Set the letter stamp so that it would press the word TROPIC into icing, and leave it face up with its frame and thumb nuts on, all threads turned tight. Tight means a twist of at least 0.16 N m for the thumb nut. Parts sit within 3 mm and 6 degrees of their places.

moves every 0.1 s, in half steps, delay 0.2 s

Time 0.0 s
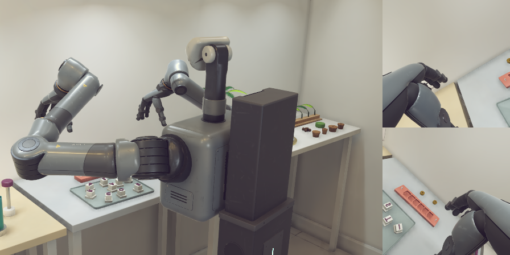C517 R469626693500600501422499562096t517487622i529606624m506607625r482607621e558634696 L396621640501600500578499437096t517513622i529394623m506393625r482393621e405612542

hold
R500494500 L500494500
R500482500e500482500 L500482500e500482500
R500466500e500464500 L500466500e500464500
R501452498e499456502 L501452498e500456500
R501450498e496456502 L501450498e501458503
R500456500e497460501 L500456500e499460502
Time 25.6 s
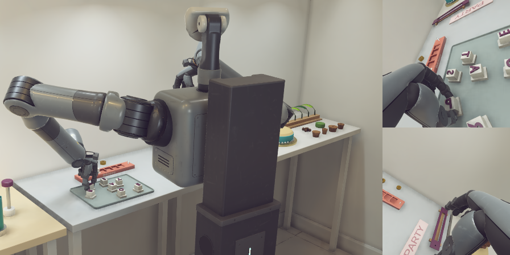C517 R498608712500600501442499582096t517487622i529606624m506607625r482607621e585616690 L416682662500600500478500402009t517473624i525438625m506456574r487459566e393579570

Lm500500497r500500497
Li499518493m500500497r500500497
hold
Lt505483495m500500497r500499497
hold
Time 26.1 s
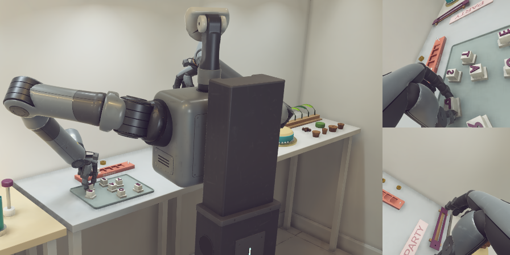C517 R498608712500600501442499582096t517487622i529606624m506607625r482607621e585616690 L416682662500600500478500402007t515471623i525439624m506456568r487459560e393579570

L500496500
L502472501t505482495m500500497r500499498
L503444505500496500500
L505428526498478499500
L506428552496454501500e508470523
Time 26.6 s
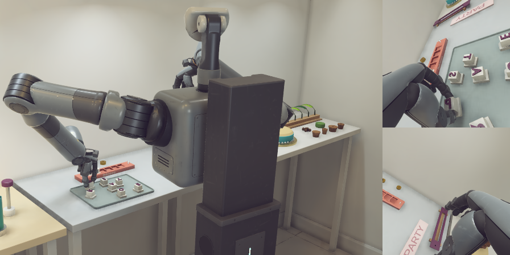C517 R498608712500600501442499582096t517487622i529606623m506607625r482607621e585616690 L416678662500600500478500402007t515471623i525439624m506456565r487458557e394577569

R500500500 L508454581493430502500e508496567
L508482604493414504500e515514608
L510498613492406506500e533524640
L510502613492406508500e555522651
L511512607493408510500
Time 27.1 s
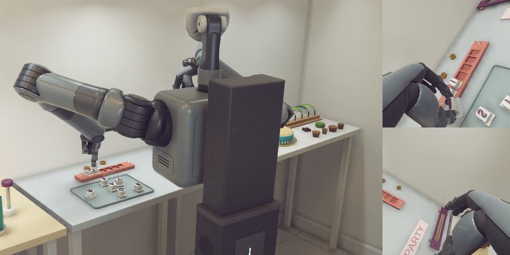C517 R498608712500600501442499582096t517487622i529606623m506607625r482607621e585616690 L417667681499600494535494407007t515471623i525439624m506456563r486458556e396573582

L513526593495418511500
L511544557496448507500
R498500499 L502554521499478504500t506482495m500499500
R497498497 L495538503
hold
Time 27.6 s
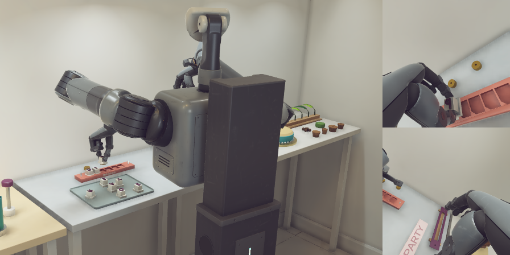C517 R498608712500600501442499582096t517487622i529606624m506607625r482607621e585616690 L420672703499599487585494448007t515471623i525439624m506456563r486458556e414583617

L500500500
hold
L504500501
R500500500
L500502500499502502500e505492504
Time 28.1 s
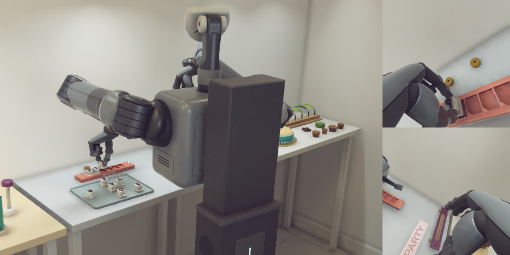C517 R498608712500600501442499582096t517487622i529606624m506607625r482607621e585616690 L419677703498599487586495450008t517472623i525439624m506455563r486458556e415587618

L500506500499504504500e507496506
L504510501499506504500
L502512499
L500510500
L499506502
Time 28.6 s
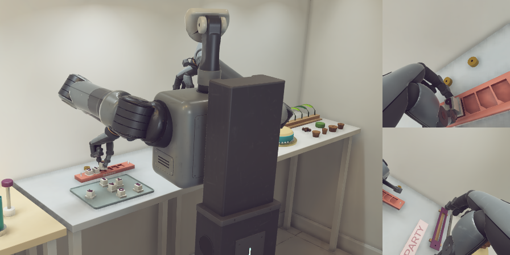C517 R498608712500600501442499582096t517487622i529606624m506607625r482607621e584616690 L420678704496599486585496448008t517472623i525439624m506455563r486458556e416586619

hold
L499502502504500499500
L501504498511500499500
L500506494517500499500
L498508491519500497500
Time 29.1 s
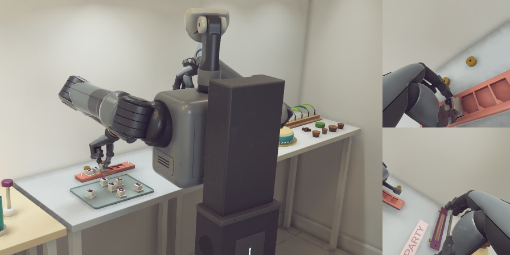C517 R498608712500600501442499582096t517487622i529606623m506607625r482607621e584616690 L420680704496599489585497447008t517472623i525439624m506455563r486458556e416588619

L498510491515500498500
L499510496
L500506500
hold
hold
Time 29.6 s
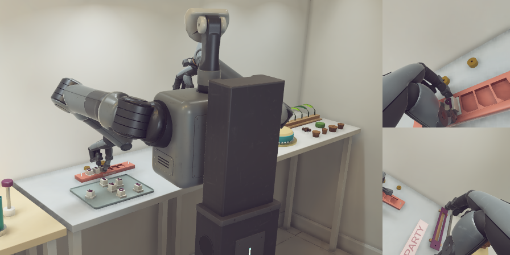C517 R498608712500600501442499582096t517487622i529606624m506607625r482607621e585616690 L419682703497600500585503447008t517472623i525439625m506455563r486458556e412589615

Lt503483495i498517494
L502500501t501492498i499508498
Lt500501500i500499500
hold
L500500500t501502500i500499499
Lt501502500i500498500
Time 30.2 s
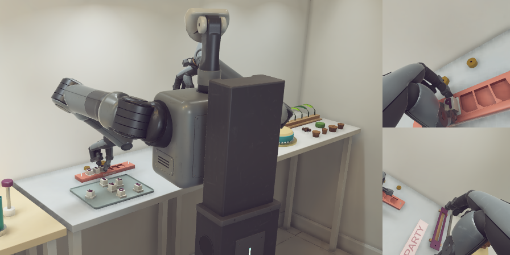C517 R498608712500600501442499582096t517487622i529606623m506607625r482607621e585616690 L420682703497600500585502447010t516473623i525437625m506455563r486458556e412589615

L500498500t500504500i500497500
L500492500t500509500i501489500m500501505r500501504
L500470500t500512500i501486500m500502507r500502506
L501448498500504500500t500509500m500502507r500502508e493462490
L506434487500526500500m500500506
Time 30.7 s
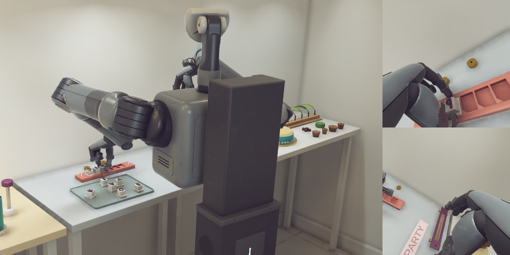C517 R498608712500600501442499582096t517487622i529606623m506607625r482607621e584616690 L420680703497600500585502447020t517480623i526430625m506456566r487458558e412588615

L514434473498550499500i500498500m500499505r500500504
L520458460498572499500
L524484453498588499500e459468424
R498500499 L525500449496594499500r500500501e466474428
L529502450496596499500e478472440
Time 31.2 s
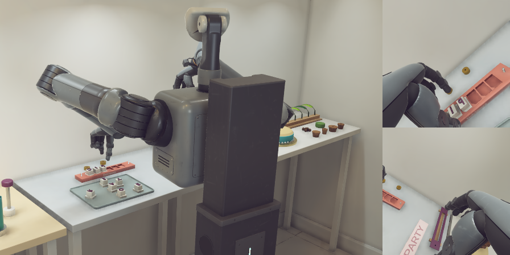C517 R498608712500600501442499582096t517487622i529606623m506607625r482607621e585616690 L423667697497600500556502417031t517487623i526422625m506456574r487460566e405577604

L529504450498596499500e493458459
L531502449498596499500
L533502451496596499500
R502500501 L530500454498592499500e567408556
L519496464500576500500e545450540
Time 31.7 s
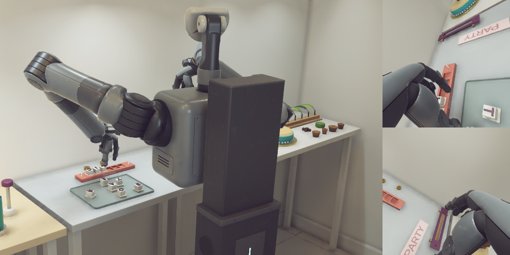C517 R498608712500600501442499582096t517487622i529606623m506607625r482607621e585616690 L431667683498600500470500405031t517487623i526421625m506456575r487460567e401566591

L514500466496562499500e515492519
L510504465496554499500e503508511
L512504464496560499500e501510511
L522502458498578499500e493524510
R502500501 L528502452498590499500e483542508
